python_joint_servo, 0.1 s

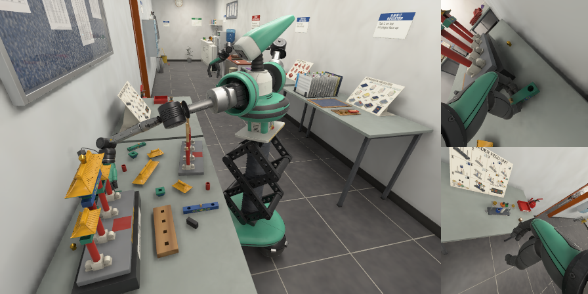R joints -6 121 22 112 102 -53 33, 498 -298 349, 0 0 -100, 100 8 0, 41, tips 15 19 124, 24 75 125, 6 75 125, -10 40 66, -21 39 59. L joints 81 62 -112 40 78 -78 120, 378 711 16, -1 0 -100, 70 -71 -1, 19, tips 15 -30 124, 23 -64 126, 6 -64 125, -9 -40 59, -21 -40 54. Torso joints 265. Base. Camera -398 1052 672, 45 -74 -50, -85 -53 3
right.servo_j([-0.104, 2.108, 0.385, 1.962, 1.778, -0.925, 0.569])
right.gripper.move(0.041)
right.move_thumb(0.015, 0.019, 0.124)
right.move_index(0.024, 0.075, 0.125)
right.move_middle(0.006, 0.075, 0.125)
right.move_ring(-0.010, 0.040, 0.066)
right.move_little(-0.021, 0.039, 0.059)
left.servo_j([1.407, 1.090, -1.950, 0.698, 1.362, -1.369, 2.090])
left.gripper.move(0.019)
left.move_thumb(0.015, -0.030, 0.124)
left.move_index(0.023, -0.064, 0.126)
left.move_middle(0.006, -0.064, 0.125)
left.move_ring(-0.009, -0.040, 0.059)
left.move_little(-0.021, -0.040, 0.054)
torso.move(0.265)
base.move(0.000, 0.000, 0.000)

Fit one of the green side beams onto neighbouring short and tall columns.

right.servo_j([-0.103, 2.107, 0.384, 1.963, 1.778, -0.926, 0.569])
right.move_thumb(0.015, 0.018, 0.124)
right.move_index(0.024, 0.074, 0.125)
right.move_ring(-0.010, 0.040, 0.065)
right.move_little(-0.022, 0.040, 0.059)
left.servo_j([1.431, 1.110, -1.950, 0.728, 1.347, -1.386, 2.094])
left.gripper.move(0.004)
left.move_thumb(0.017, -0.046, 0.118)
left.move_index(0.022, -0.054, 0.123)
left.move_middle(0.006, -0.055, 0.122)
left.move_ring(-0.010, -0.041, 0.057)
left.move_little(-0.021, -0.040, 0.053)
